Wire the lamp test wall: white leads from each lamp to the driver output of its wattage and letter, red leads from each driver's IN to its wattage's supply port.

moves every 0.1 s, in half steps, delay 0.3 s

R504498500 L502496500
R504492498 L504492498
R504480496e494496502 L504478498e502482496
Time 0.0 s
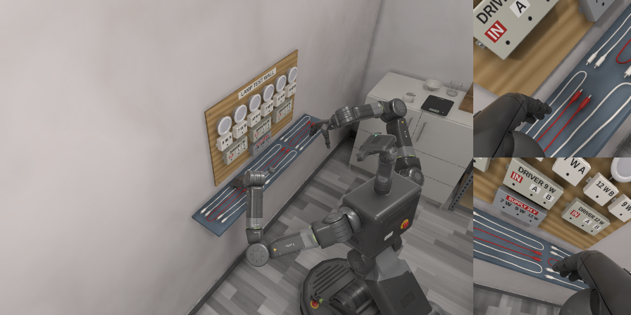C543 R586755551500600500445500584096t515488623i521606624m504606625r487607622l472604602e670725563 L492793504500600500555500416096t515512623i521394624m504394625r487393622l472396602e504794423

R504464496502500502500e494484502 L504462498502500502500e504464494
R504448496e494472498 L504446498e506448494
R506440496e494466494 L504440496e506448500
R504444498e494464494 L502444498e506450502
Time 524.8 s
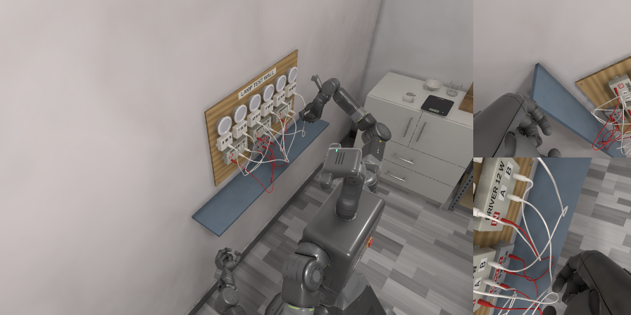C543 R566742577419551472535582545008t518530606i518565607m506543574r490540566l479539560e642734530 L480786422558506581578468447009t517470606i517436608m506457574r490460566l479462559e517783306

hold
hold
R508494492t499496500i499503500 Lt500503500i500498500
R519490483t499491500i499508500 Lt499508501i499492500
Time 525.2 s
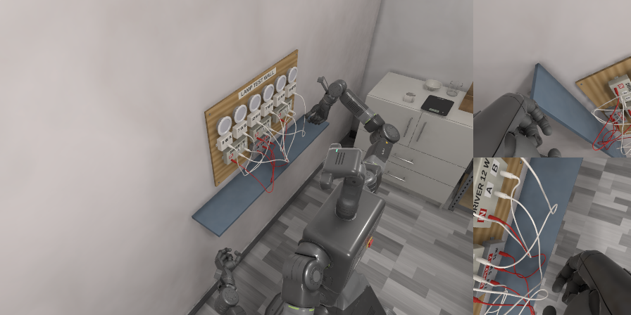C543 R571742574419551471535582545008t518530606i518565607m506543574r490540566l479539560e649733525 L480786422558506581578467447009t517470606i517436608m506457574r490460566l479462559e517783306

R525488477t497487501i498513500 Lt498512501i498487499
R525488475t498488503i498512503 Lt498511502i498487502
R525488477t499491503 Lt499509502
R523488477
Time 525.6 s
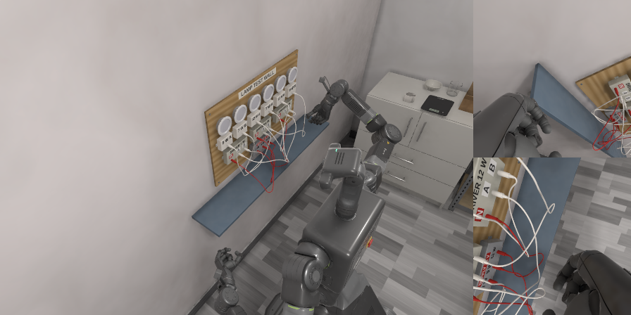C543 R573741572419551471535582545017t517524606i517570608m506543574r490540566l479539560e651732524 L480786422558506581578467447016t517475607i517430608m506457574r490460566l479462559e517783306

R525488477
R523490477
R515492485
hold
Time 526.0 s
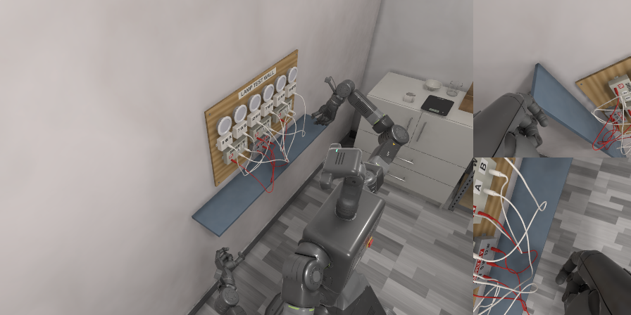C543 R578739568419551471535582545033t515514609i515580610m506543574r490540566l479539560e656731520 L480786422558506581578467447032t516485609i515420610m506457574r490460566l479462559e517783306

hold
hold
hold
hold
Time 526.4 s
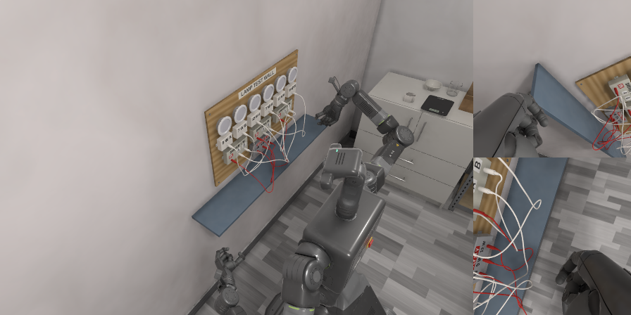C543 R582738565419551471535582545033t516513609i515580611m506543574r490540566l479539560e660729517 L480786422558506581578468447033t516486609i515420610m506457574r490460566l479462559e517783306

hold
L498500498
hold
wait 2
B500497500
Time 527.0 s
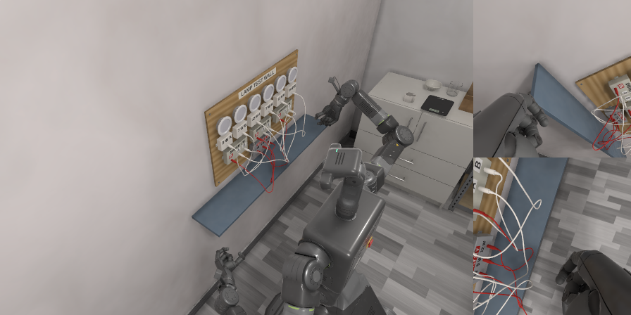C543 R582738565419551471535582545033t516513609i515580611m506543574r490540566l479539560e660730517 L480786422558506581578467447033t516486609i515420610m506457574r490460566l479462559e517783306

B500487500
B500473499
B500460498
B499450498
B499445498
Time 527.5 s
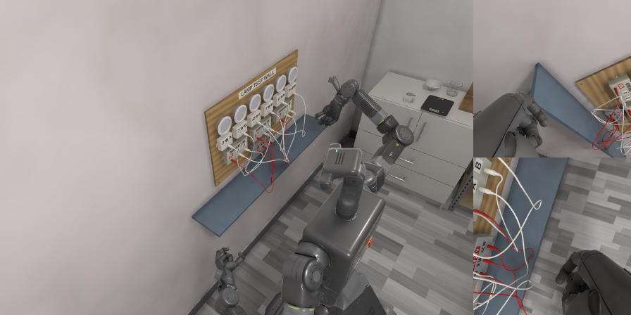C543 R582737565419551471535582546033t516513609i515580611m506543574r490540566l479539560e661730519 L481786423558505581578467447033t516486609i515420610m506457574r490460566l479462559e518783308

B499446498
B500451498
B500461499
B500472499
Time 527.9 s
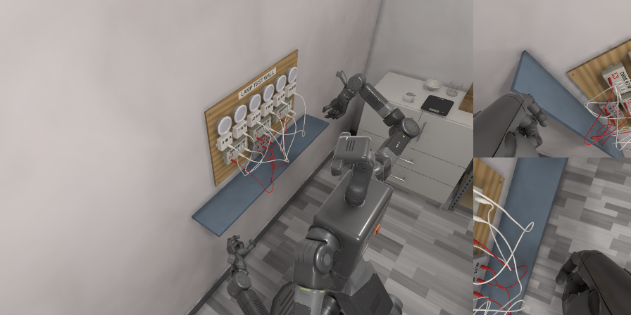C543 R596738581419551471535582545033t516513609i515580611m506543574r490540566l479539560e673729533 L494786439558506581578468446033t516486609i515420610m506457574r490460566l479462559e529783322

hold
hold
hold
hold
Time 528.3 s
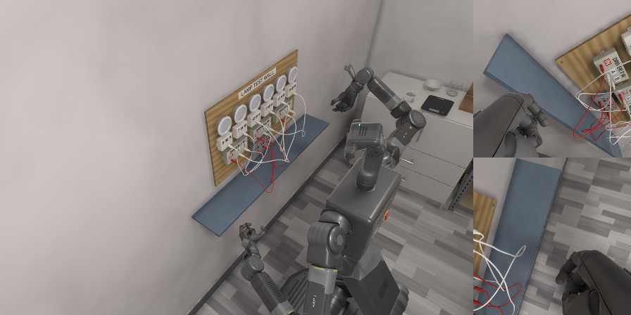C543 R607738593419550471535582545033t516513609i515580611m506543574r490540566l479539560e684730545 L504786452559506581578468446033t516486609i515420610m506457574r490460566l479462559e540783336

hold
hold
L500498504
hold
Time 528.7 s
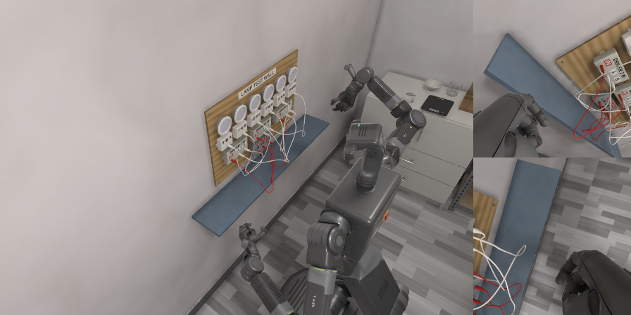C543 R607737593419551472535582545033t516513609i515580611m506543574r490540566l479539560e685730546 L504786451559505581578467446033t516486609i515420610m506457574r490460566l479462559e540783336

hold
hold
hold
R469502513t500502498i500498497
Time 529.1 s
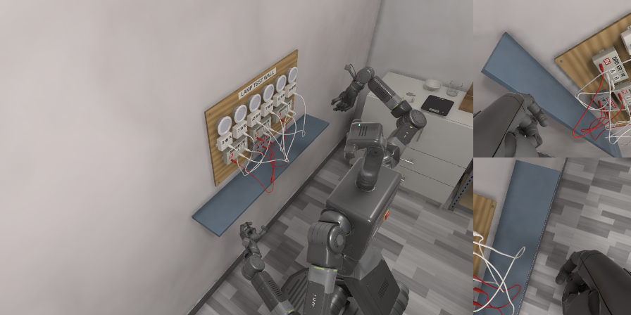C543 R608738594419551471535582545033t516513609i515580611m506543574r490540566l479539560e685730546 L505786453559506581578467446033t516486609i515420610m506457574r490460566l479462559e540783336

R439506525500502500500t501508497i501493497
R398512540500504500500t502512497i502489498
R374514550502506500500t501511499i501490500
R357514556t501509500i501495500
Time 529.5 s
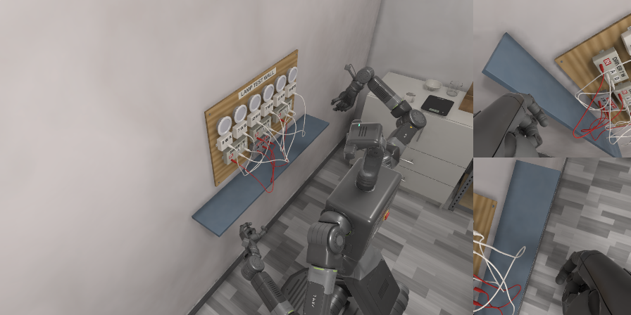C543 R607738594419551472535582545033t516514609i515579610m506543574r490540566l479539560e684730546 L505786452559506581578468446033t516486609i515420610m506457574r490460566l479462559e540783336

R355510558502504500500i501495500
R359504560t499495499i500497498l500500499e362502548
R363498562t500502497i502490496m500500498r500500498l500500498
R386494553t500500499i500498500m500501500r499500500l500501500
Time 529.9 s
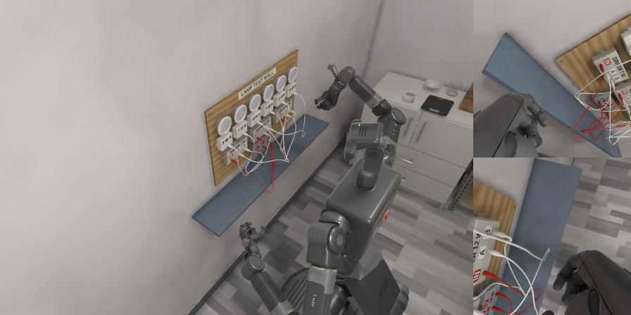C543 R584740603418551473536582544014t517526607i517568608m506543574r490540566l479539560e665735559 L504786452559506581578467446033t516486609i515420610m506457574r490460566l479462559e540783336

R412496540t501502501m500500501l500500501
R451496522t500501501i499502502r500500501l500500501
R482496509t501506498i501494497m500500499r500500499l500500499
Rt500502500i500501500m500501500r501500500l501500500
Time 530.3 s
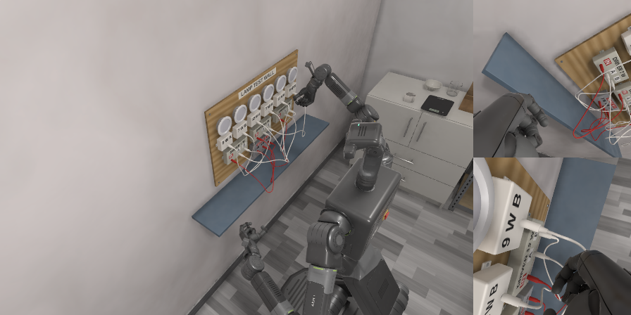C543 R559741615418551474537582544009t517528605i519561606m506543573r490540565l479539559e638734567 L504786452559506581578467446033t516486609i515420610m506457574r490460566l479462559e540783336

hold
Rm500500501r500500501
hold
R496500500
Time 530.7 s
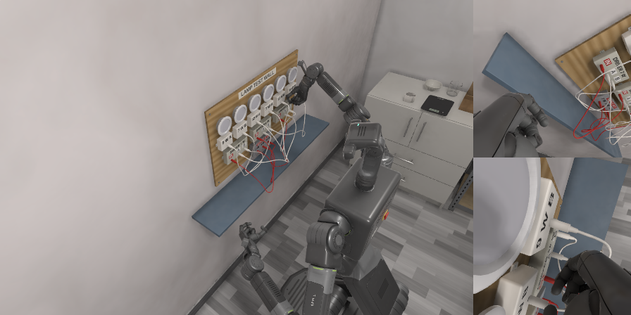C543 R553741617418551475537582544005t518532605i518560606m506544573r490540565l479539559e631732567 L504786452559506581578467446033t516486609i515420610m506457574r490460566l479462559e540783336

R488506497500502502500
R476512495
R470516493
R470514493
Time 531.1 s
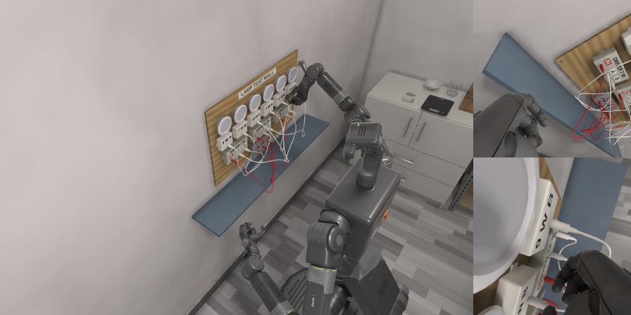C543 R553741618418551475537582544009t517530606i518564607m506544574r490540566l479539560e631732567 L504786452559506581578467446033t516486609i515420610m506457574r490460566l479462559e540783336

R480508495
R490502498
hold
hold
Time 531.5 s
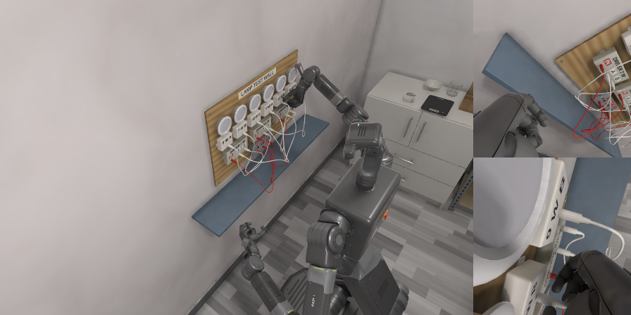C543 R547744616417550476537582544009t517530606i518564607m506544574r490540566l479539560e629734567 L504786452559506581578467446033t516486609i515420610m506457574r490460566l479462559e540783336

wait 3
R500498500
hold
hold
Rt500505500i500495500
hold
hold
Ri500495500
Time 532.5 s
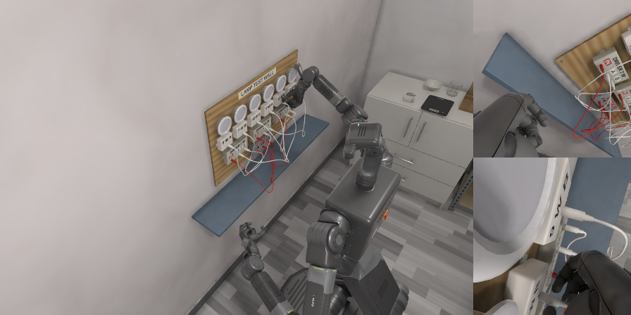C543 R547744616417550476537582544009t517530606i518564607m506544574r490540566l479539560e628734567 L504786452559506581578467446033t516486609i515420610m506457574r490460566l479462559e540783336

Rt500496500
R500500500i500498500
Rt501505497i501494496m500500499r500500499l500500499
Rt502515493i503488492m500500497r500500497l500500497
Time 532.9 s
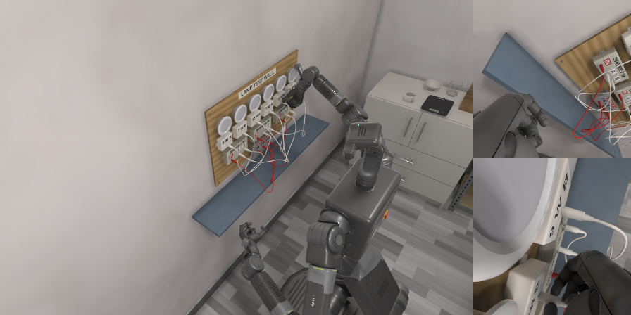C543 R547744616417550476537582544001t517535607i518559608m506543574r490540566l479539560e628734567 L504786452559506581578467446033t516486609i515420610m506457574r490460566l479462559e540783336

Rt503520488i504484488m500500497
Rt502518490m500500497r500500497l501500497
Ri504484490m500500497r500500497l501500497
Rt501513494i503487493m500500497r500500497
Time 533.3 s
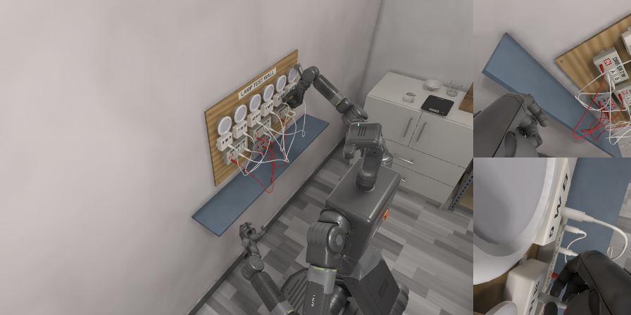C543 R547744616417550476536582544000t518535605i519556607m506544572r490540564l479539558e628734567 L504786452559506581578467446033t516486609i515420610m506457574r490460566l479462559e540783336

Rt501508496i502491495m500500497r500500497l500500498
Rm500500497r500500497l500500498
Rm500500497l500500498
Rm500500497r500501498l500501498
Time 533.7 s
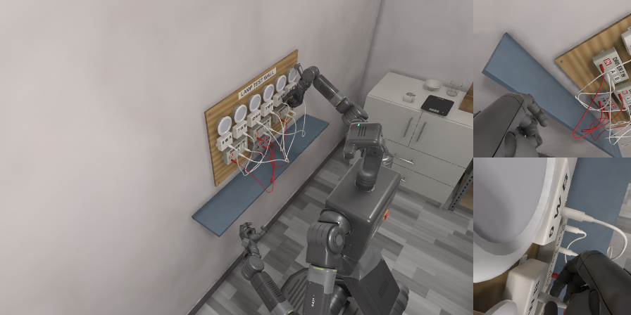C543 R547744616417550476536582544000t518536606i519556608m506544568r490540561l479539555e628734567 L504786452559506581578467446033t516486609i515420610m506457574r490460566l479462559e540783336

hold
Rm500501498
Rt500508496r499501499l500501499
hold
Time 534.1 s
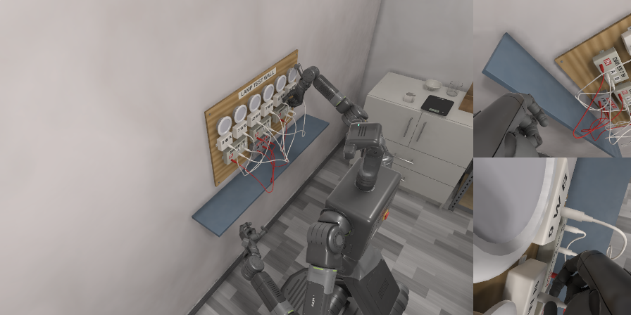C543 R547744616417550476537582544000t518536606i519556608m506544565r491540558l479539553e628734567 L504786452559506581578467446033t516486609i515420610m506457574r490460566l479462559e540783336

Rt500509495i501490494r499501499l500501499
Rr500502499
hold
R498498500498498498500t501507496i502491495l500501500
R498494502496496496500
R494492504494496494500
R488492505t501509496i502491494
R486494505t501511495i502489493
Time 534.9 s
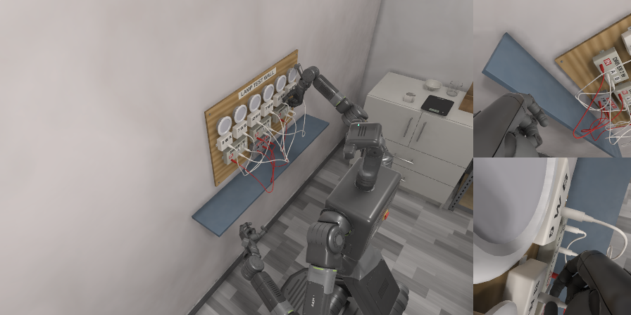C543 R547744616417550476536582544000t518536606i519556608m506545563r490543556l478541551e628734567 L504786452559506581578467446033t516486609i515420610m506457574r490460566l479462559e540783336

R488494505t502513493i502487491
Rt503514492i503484489
Rt504516491i502482488
Rt505518490i503481486
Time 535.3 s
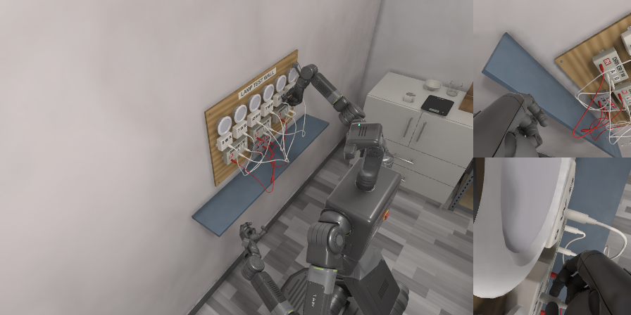C543 R547743617419552472538582542000t516536606i519557608m506545563r490543556l478542551e624732567 L505786452559506581578467446033t516486609i515420610m506457574r490460566l479462559e540783336

hold
hold
R498496496
R502498494
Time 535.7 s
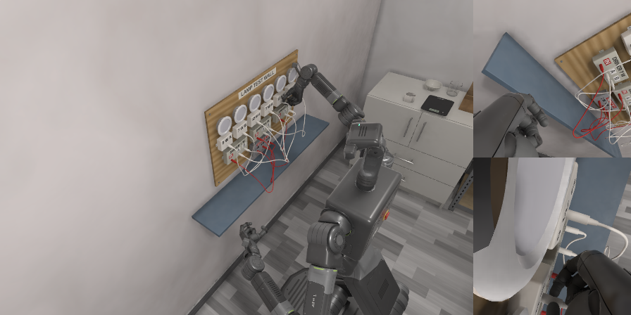C543 R547743617419552473539582542000t515536605i519557608m506545563r490543556l478542551e623731567 L505786452559506581578467446033t516486609i515420610m506457574r490460566l479462559e540783336

R504498494
hold
Rt504514492i504484489m500501499
hold
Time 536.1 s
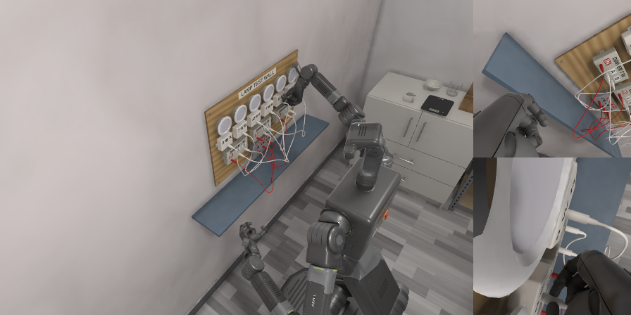C543 R547743617419552473538582543000t516536606i518557608m506545563r490543556l478542551e624732567 L504786452559506581578467446033t516486609i515420610m506457574r490460566l479462559e540783336

Rt504516491i504483488
Rt502508496i502491495
Rt499500500i500499500m500499501
Rt500499500i500501500
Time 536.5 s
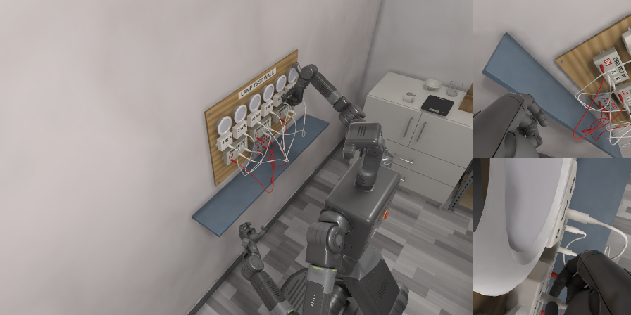C543 R547743617419552472538582543000t517536606i518557608m506545562r490543556l478542551e624732567 L504786452559506581578467446033t516486609i515420610m506457574r490460566l479462559e540783336

Rt499498500i499502500
Rt500498500i500503500
Rt500497500i500503500
Rt500496500i499505499m500499504r500500503l501498502
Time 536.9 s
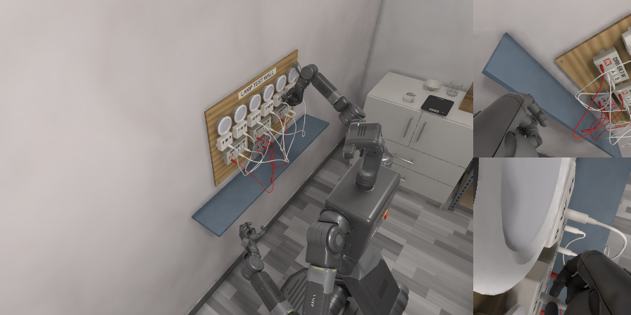C543 R547743617419552472538582543001t517535606i518557609m506545563r490543556l478542551e625732567 L504786452559506581578467446033t516486609i515420610m506457574r490460566l479462559e540783336

Rm500499507r500499504l500499503
Rm500499507r500497505l501498505
Rt501499500i500501500m500500506r500498505l500499504
R510494500m500500504r500500504
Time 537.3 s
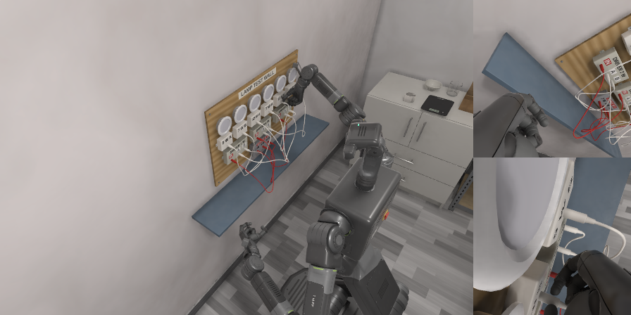C543 R547743617419552472538582543006t517532606i518561608m506544564r490543557l478542551e625732567 L504786452559506581578467446033t516486609i515420610m506457574r490460566l479462559e540783336

R528484501r500501503l500500502
R552480492m500500502r500500502
R573486473r500500502l500500502
R592496452e613520491
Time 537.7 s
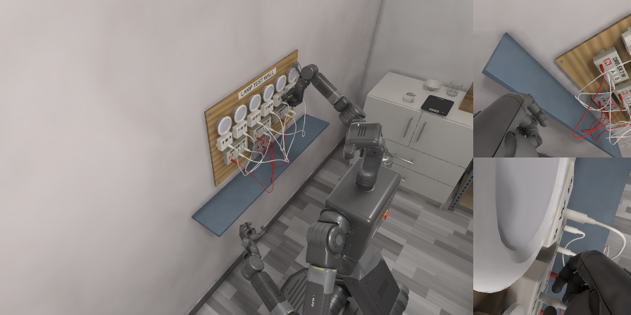C543 R548743617419552472538582543009t517530606i518564608m506543572r490540563l478540556e625732567 L504786452559506581578467446033t516486609i515420610m506457574r490460566l479462559e540783336

R607500439r500499501
R613502431l501500501
R613504429
R599502436l501499501
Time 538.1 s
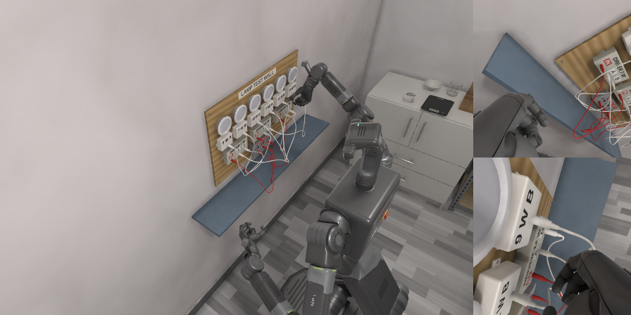C543 R558741614419552473538582543009t518530606i518564608m506543574r490541565l478540558e638734567 L504786452559506581578467446033t516486609i515420610m506457574r490460566l479462559e540783336

R578502449
R548500466
R521500485
hold
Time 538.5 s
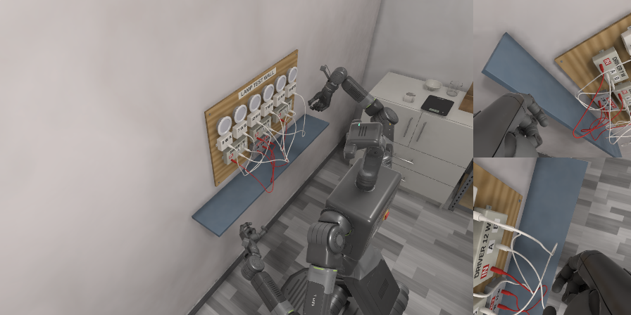C543 R582741600419552473538582543009t518530606i518564608m506543574r490540566l479539560e664735560 L505786452559506581578467446033t516486609i515420610m506457574r490460566l479462559e540783336

hold
hold
hold
hold
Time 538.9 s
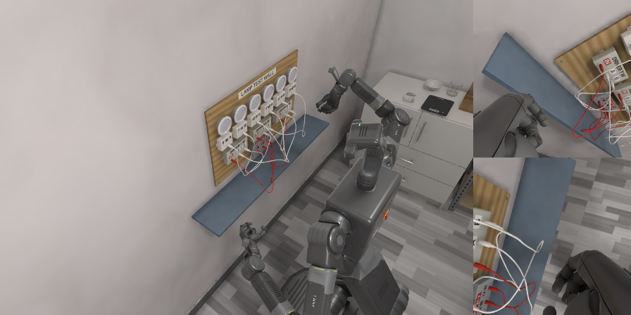C543 R589741596419552473538582543009t518530606i518564608m506543574r490540566l479539560e672734556 L505786452559506581578467446033t516486609i515420610m506457574r490460566l479462559e540783336

R508496490t499494501i499506500
R519492483t499489502i499511500
R525488477t498485504i498515503
R525488477t498489503
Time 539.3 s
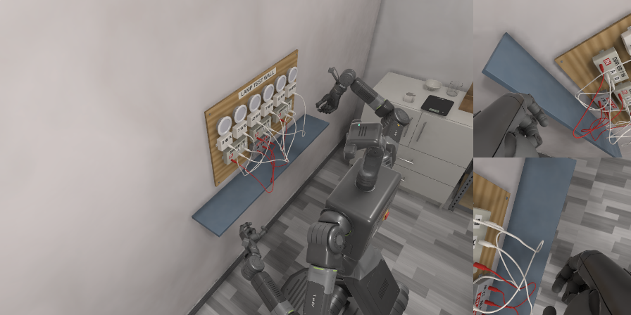C543 R589741596419552472538582543009t518530606i518564608m506543574r490540566l479539560e672734556 L505786452559506581578467446033t516486609i515420610m506457574r490460566l479462559e540783336

R525488477
R525490477
R525490477
R523490479
